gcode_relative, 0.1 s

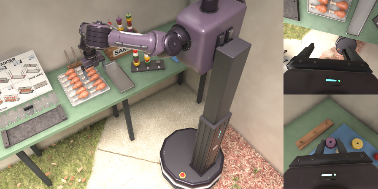R 571 -477 81, 50 -50 -71, -71 -71 -1, 40. L 452 429 293, 0 0 -100, 0 -100 0, 110. Base. Camera -533 803 1245, 54 -37 -76, -63 -77 -7

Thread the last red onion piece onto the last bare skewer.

T1 G91 G1 X-10.3 Y26.7 Z11.1 A0.0 B0.1 C1.6 S32.1
